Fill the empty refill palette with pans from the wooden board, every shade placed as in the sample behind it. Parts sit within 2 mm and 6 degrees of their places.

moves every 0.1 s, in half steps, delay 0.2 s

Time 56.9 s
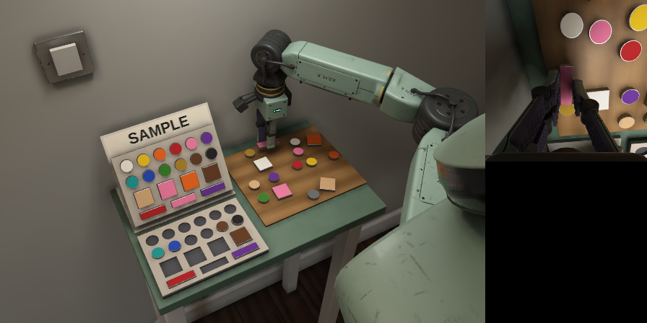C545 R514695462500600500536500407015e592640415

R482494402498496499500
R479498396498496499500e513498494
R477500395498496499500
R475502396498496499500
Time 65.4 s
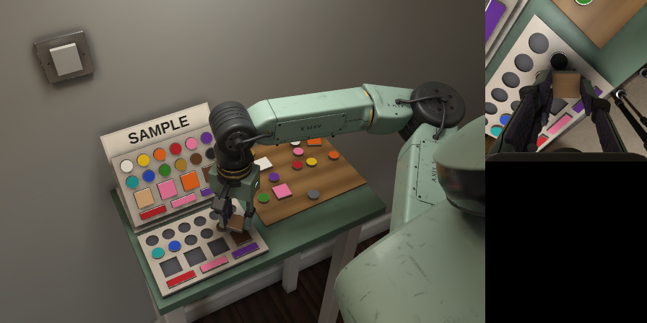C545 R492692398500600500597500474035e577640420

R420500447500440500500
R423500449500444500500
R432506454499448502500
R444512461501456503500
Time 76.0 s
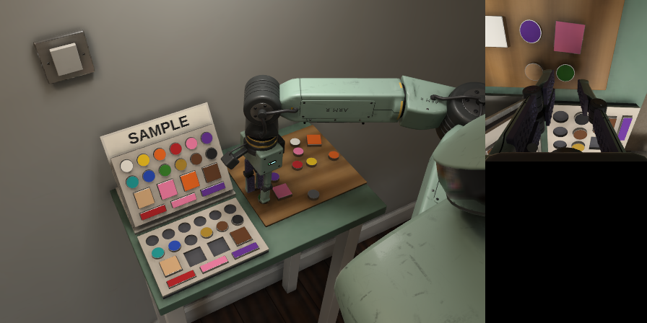C545 R509695422499600500549500413029e599635410

hold
R500500500
R500502500
R502508501
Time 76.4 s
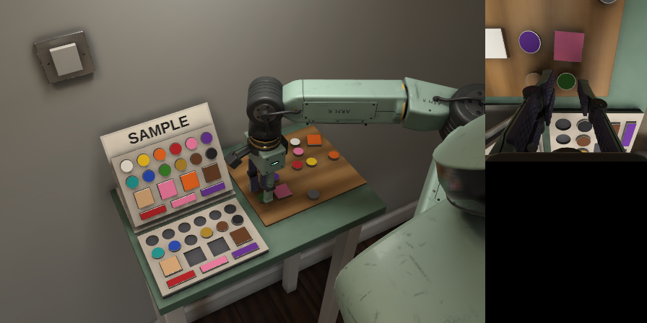C545 R511696423500600500546500411029e600635410

R501516503
R501518503
R500516500
hold
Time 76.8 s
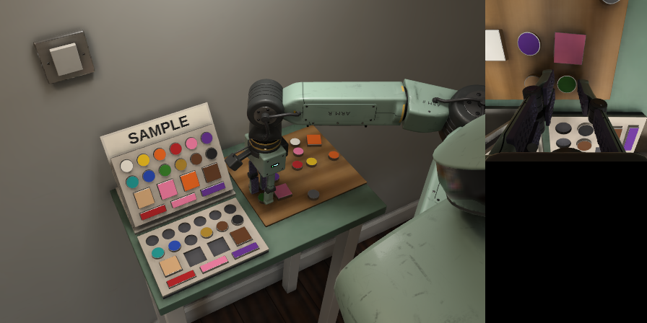C545 R511699424500600500546500411029e600636410

hold
hold
R500500500500500500490
hold
hold
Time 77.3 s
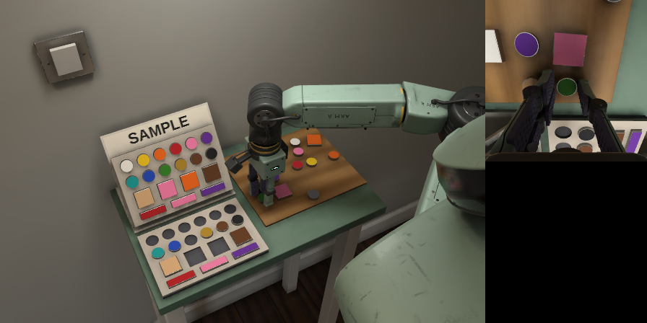C545 R511700424500600500546500411029e600637411

hold
hold
R500500500500500500493
R500494500500500500504
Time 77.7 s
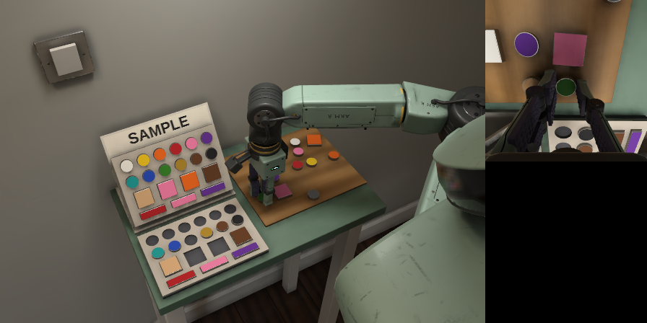C545 R511700424500600500546500411024e600637411

R500484500
R493474496
R480468486
R463472472
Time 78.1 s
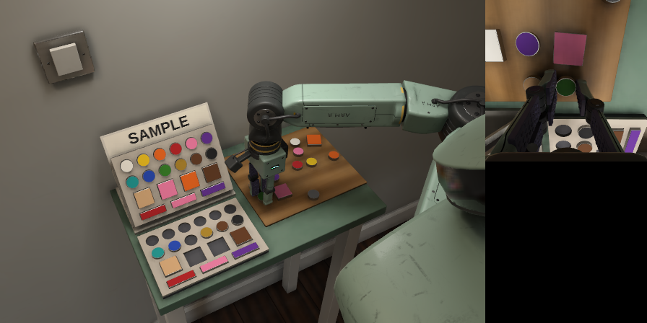C545 R511698424500600500546500411024e600635410

R446480457
R428488445
R417494436
R411498430
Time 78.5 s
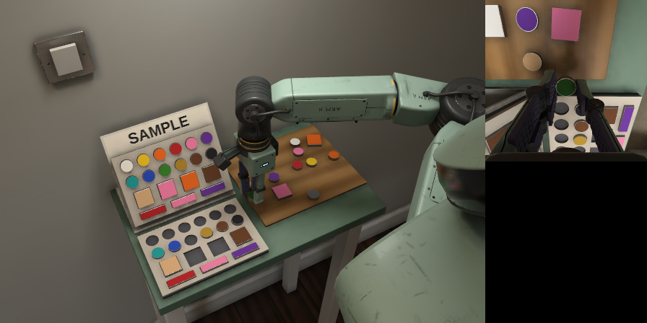C545 R504693418500600500546500411024e594632412

R411500430
R417504436
R428510445499500502500
R444512456
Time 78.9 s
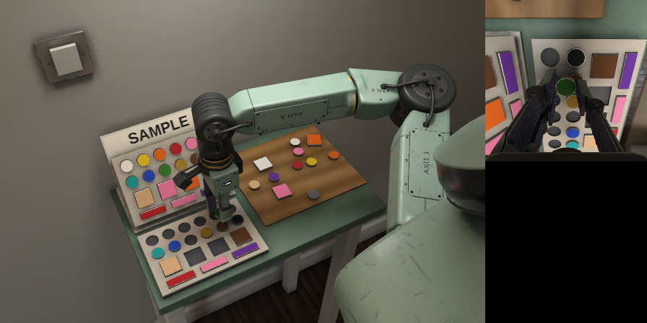C545 R486692405501600501546500411024e575629417

R463514472
R478514485
hold
hold
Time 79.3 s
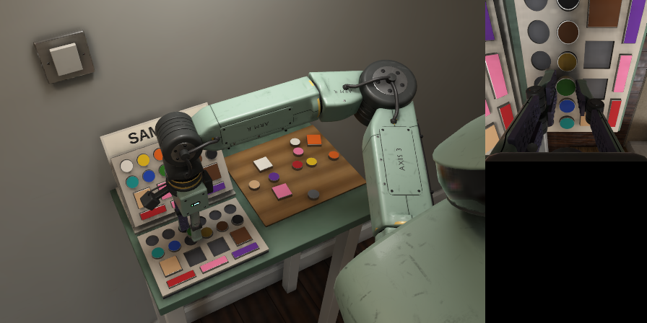C545 R474695396500600500546500411024e561628419

hold
hold
R501506498
R502512497
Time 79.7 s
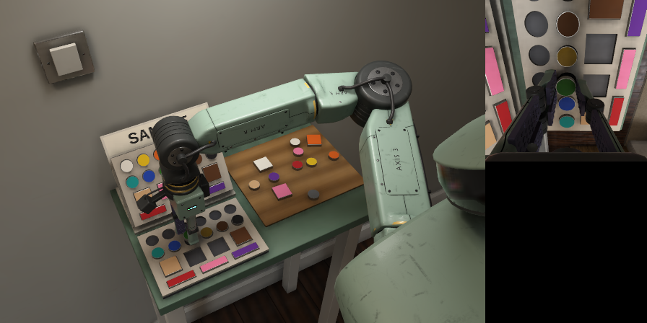C545 R473696395500600500546500411024e560629419

R501514498
R502512501
R500508500
R500506500500500500510
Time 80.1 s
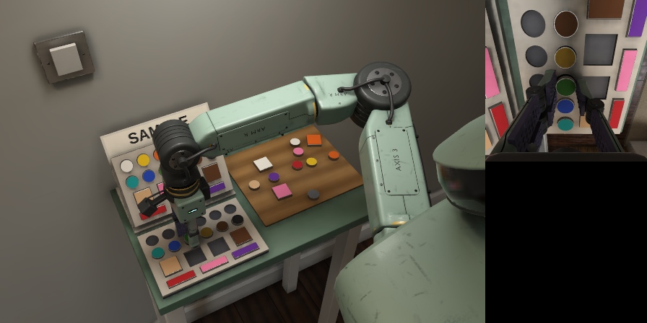C545 R473697395500600500546500411024e560630419

R500502500500500500506
hold
hold
hold
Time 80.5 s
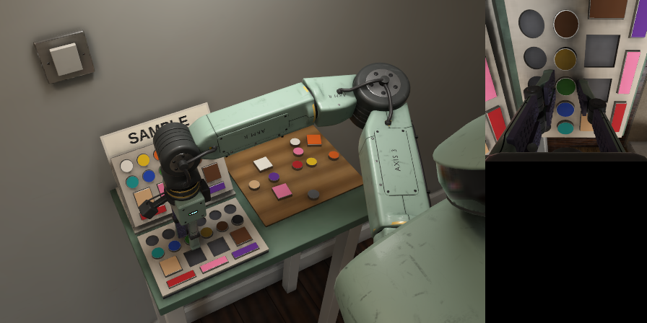C545 R473699395500600500546500411030e560630419

R500490500
R502480501500498500504
R510474506500492500500
R523476513500484500500
R539484525500472500500
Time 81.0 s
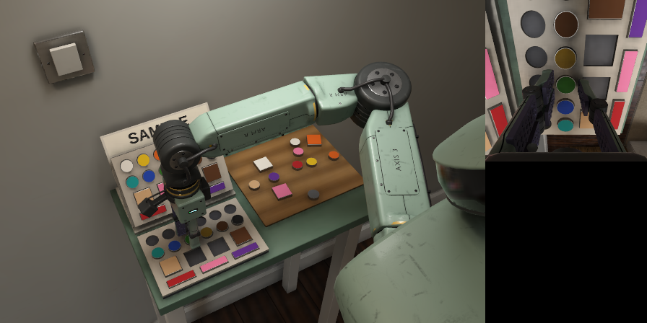C545 R473697395500600500547500412031e560629419

R554490535500460500500
R563496543500452500500
R567500548500446500500
R570502551499444497500
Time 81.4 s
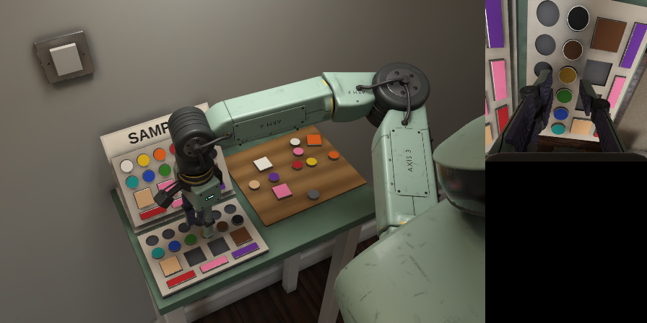C545 R482693400499600500566500425034e573631418

R569500553499444497500
R567500557500444500500
R564500557500444500500
R563502564501444498500
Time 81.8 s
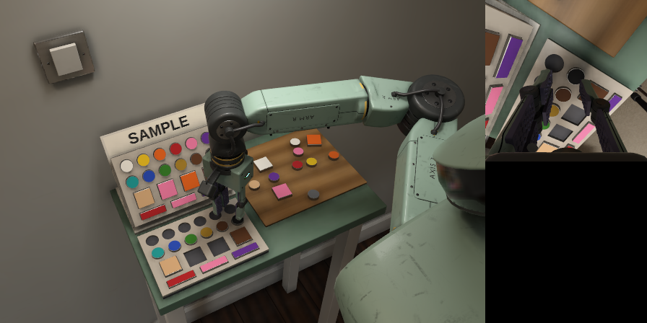C545 R495693410500600500588500452034e585636417

R557500565501444498500
R552500569501444498500
R547500571500444500500
R537506568500450500500
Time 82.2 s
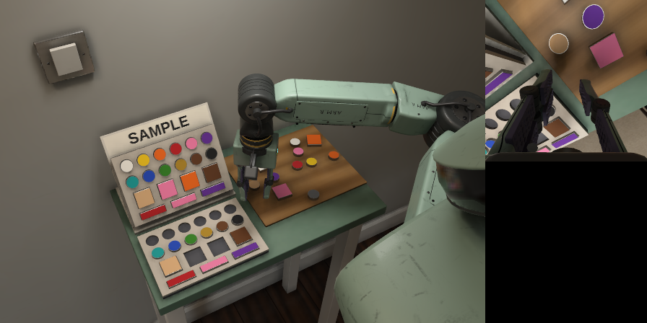C545 R508693422500600500600500490034e597642413

R527512557503458499500
R516516544503468499500
R509516528501480498500
R504510514
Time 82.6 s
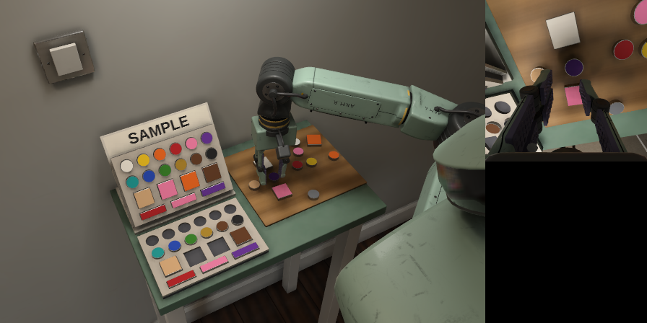C545 R516694436500600499597500526034e602647412

R500504504
R498500499502500501500
hold
R500500500
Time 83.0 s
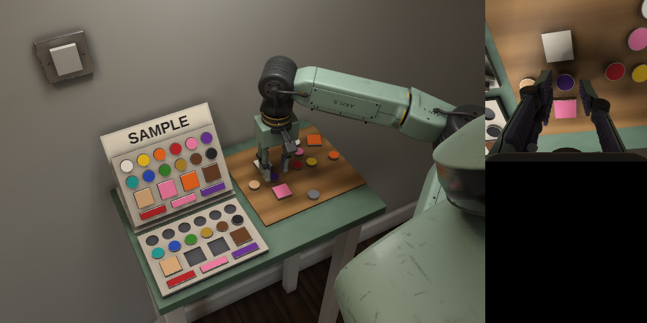C545 R517696440500600500594500534034e602648412

R500502500
R500510500
R499516497
R499518497
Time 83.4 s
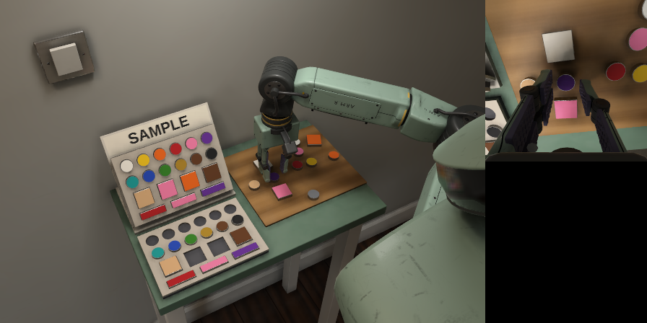C545 R517697440500600500594500534034e602648412

R500514500
R500508500
hold
hold
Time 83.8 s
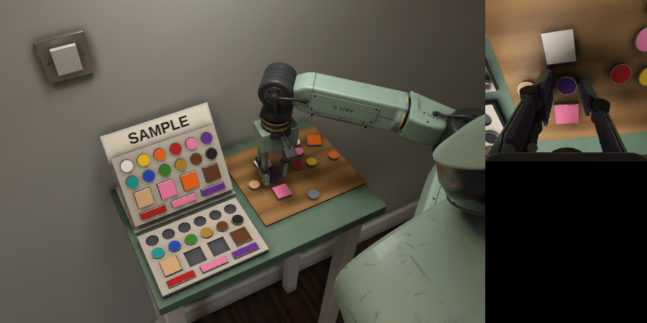C545 R517700439500600500594500534034e602650412

R500500500500500500486
hold
hold
hold
hold
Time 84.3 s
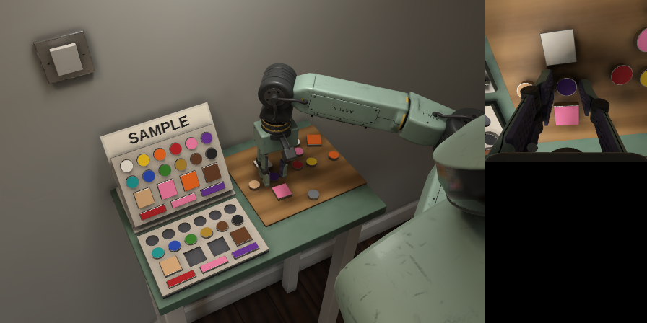C545 R517700439500600500594500534027e603650412

R500500500500500500493
R500498500
R500488500
R499478497
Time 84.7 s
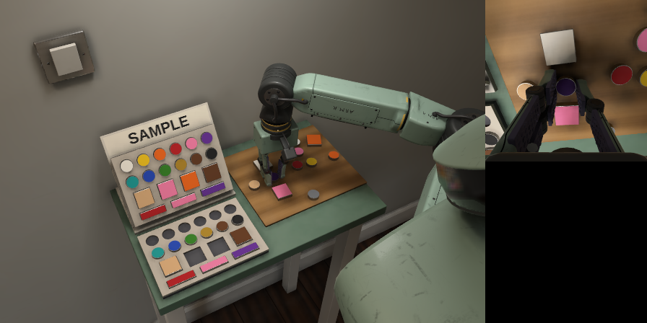C545 R517700439500600500594500534024e603650412

R494470487
R485470470500504500500
R471476451500506500500
R456484436498508499500
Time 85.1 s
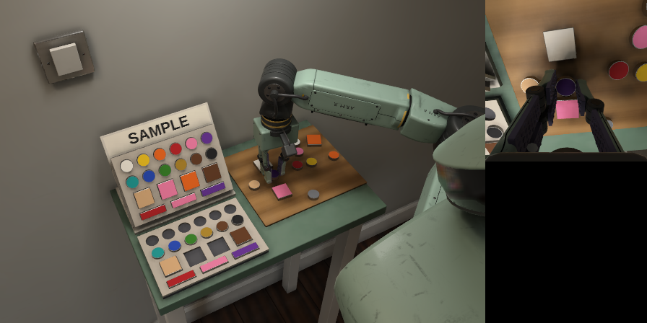C545 R517696438500600500594500534024e602648412

R439490426498510499500
R429498427500512500500
R428506440499510502500
R435512456499508502500e437502521
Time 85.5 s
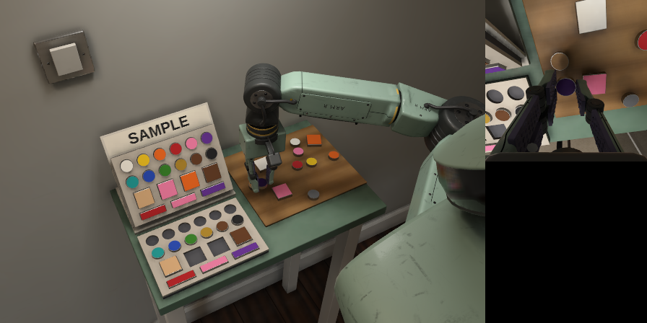C545 R506692424501600500596499528024e593643416

R449516473499506502500e453510517
R465516485499504502500
R485510494
hold
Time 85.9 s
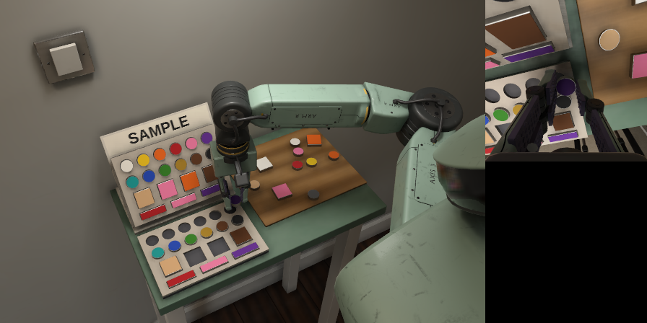C545 R494694416500600500597500523024e584643419

hold
hold
R500506500
R500512500
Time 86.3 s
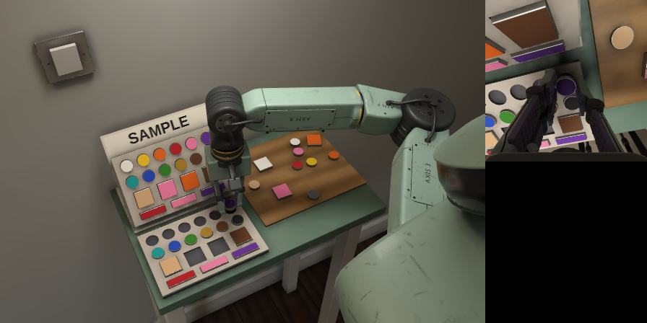C545 R492696415500600500598500522024e582644419

R500514500
R500512500
R500510500
R500506500500500500510
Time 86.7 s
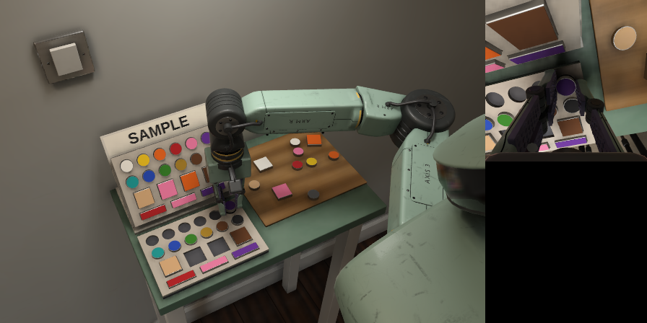C545 R492697415500600500598500522024e582645419

R500504500500500500506
hold
hold
R502498501
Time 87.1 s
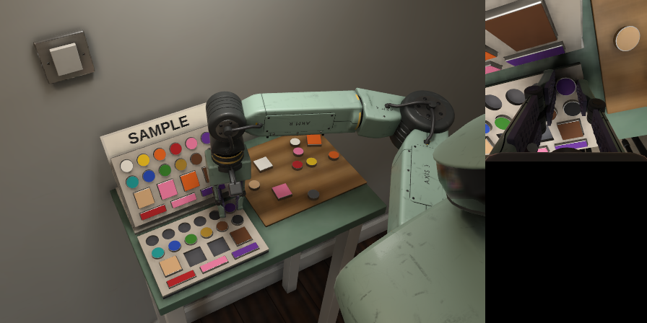C545 R492699415500600500598500522030e583646420

R502490501
R502482501500500500504
R514476508
R528476519
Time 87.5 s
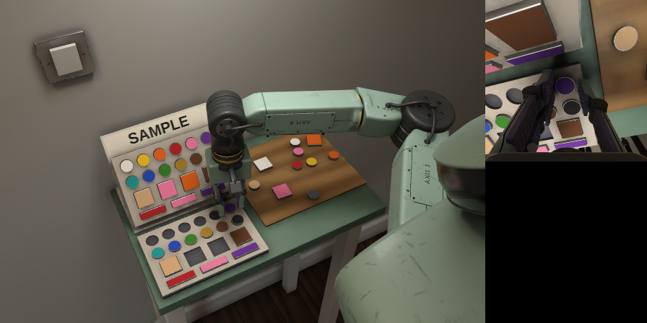C545 R493698416500600500598500522030e583645419

R552482534
R569490549
R581496560
R585498569
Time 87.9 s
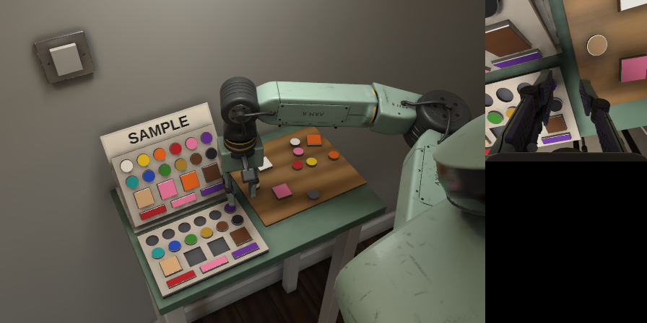C545 R503693422500600500598500522034e592644416

R589500579
R583500584
R572500587
R566502593
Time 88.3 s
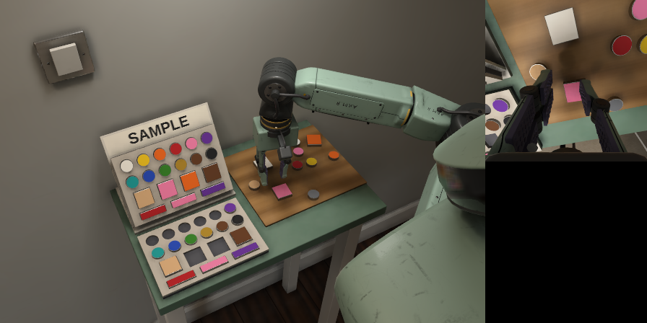C545 R520693437499600500598501522034e605647410

R550506586
R536512578
R519516559
R508516539
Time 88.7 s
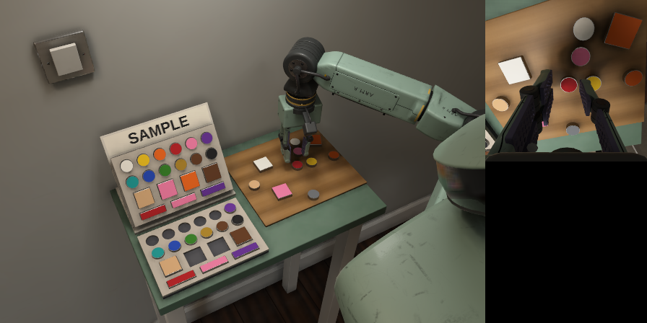C545 R531694453499600499598501522034e608648408

R502510517
hold
hold
hold
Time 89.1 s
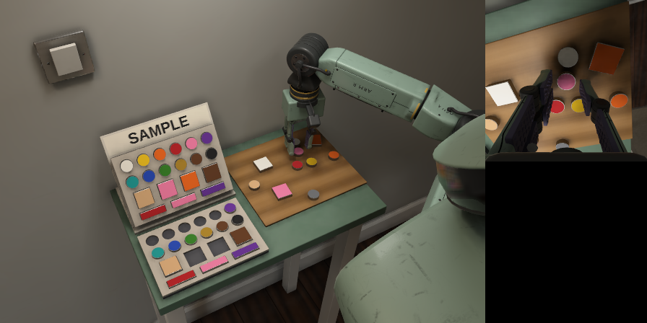C545 R533696460500600499598500522034e606649410

hold
R499508502
R499516502
R499520502
R500516500
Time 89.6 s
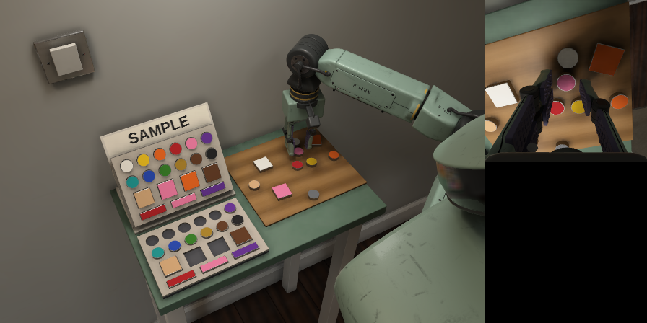C545 R533697461500600500598500522034e606649410

hold
hold
R500500500
R500500500500500500486
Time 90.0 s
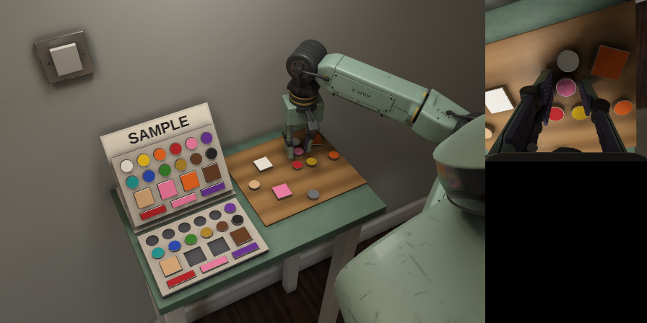C545 R533700461500600500598500522034e606651410

hold
hold
hold
hold
R500500500500500500492
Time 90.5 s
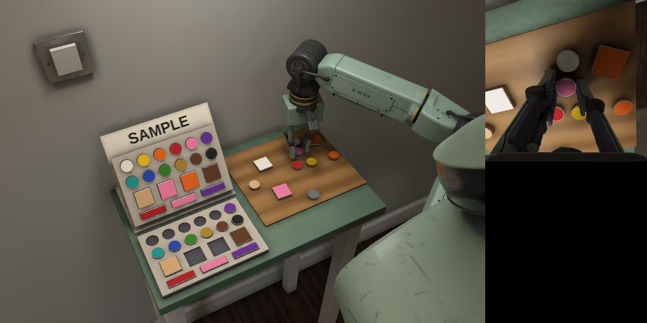C545 R533700461500600500598500522025e607651410

hold
hold
R500494500500500500504
R500484500
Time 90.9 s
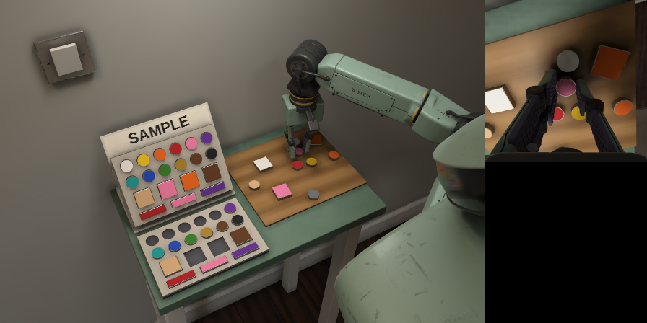C545 R533700461500600500598500522024e607651410

R495474493500502500500
R490470478500506500500
R478472458500510500500
R469478438500514500500
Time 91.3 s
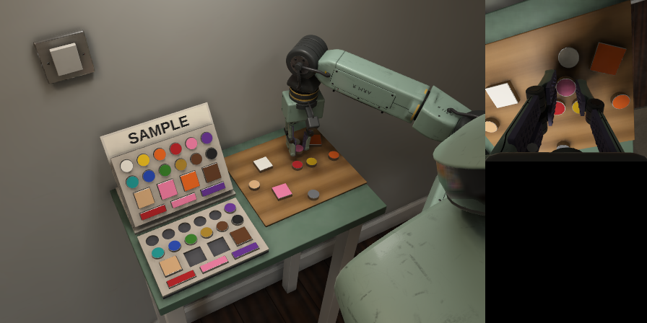C545 R532695459500600500598500520024e606648409

R457486422498518499500
R448494410498522499500
R439498410497524501500
R432500410499524502500
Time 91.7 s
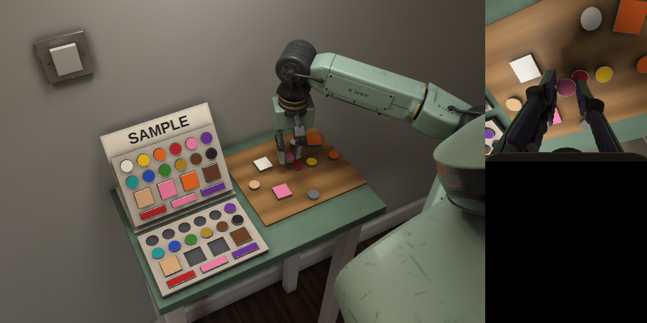C545 R525692446500600500599500510024e606646409

R427500414499524502500
R422500419500524500500
R415500423498524499500
R410500432497524501500
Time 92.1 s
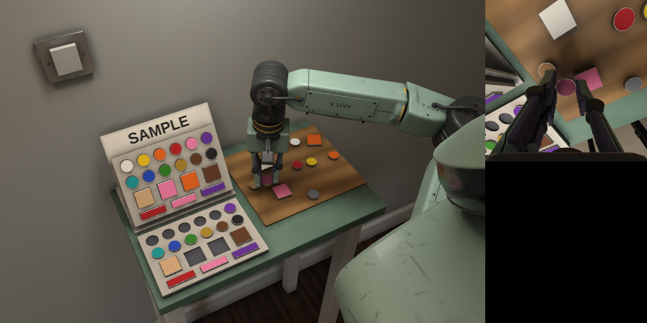C545 R511692428500600500600500493024e600643412

R413504443499522502500
R420510454499520502500
R437514469499514502500
R458514481499510502500
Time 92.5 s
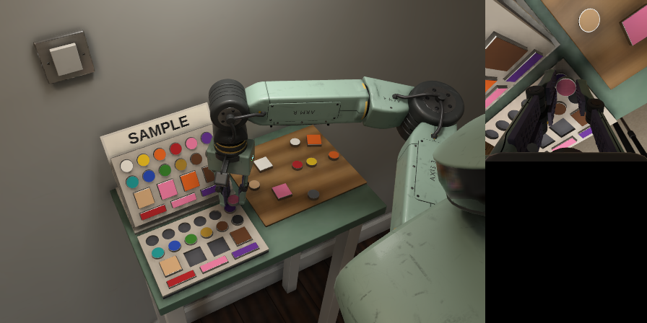C545 R492693415501600500597499476024e584639418

R475512491
R490506497502502501500
hold
hold
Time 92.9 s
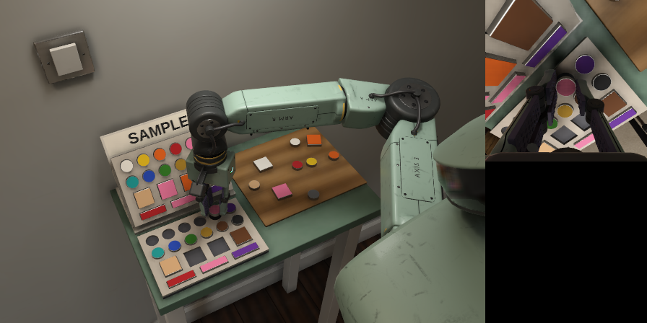C545 R484695411500600500595500470024e574639420

hold
R502506501
R502514501
R500516500
R500514500
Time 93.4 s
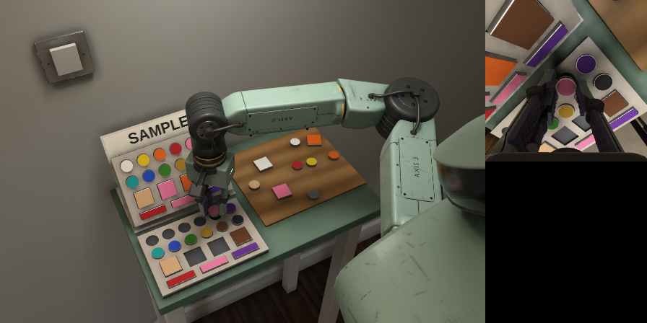C545 R484696411500600500595500470024e574639420

R500510500
R500506500500500500510
R500502500500500500506
hold
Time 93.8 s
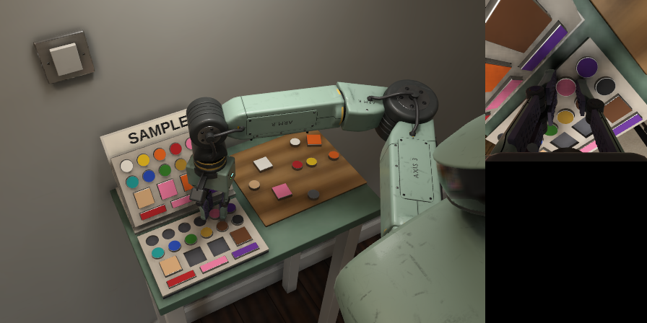C545 R485699411500600500595500470024e574640420

hold
R500500500
R500492500
R502482501500500500504
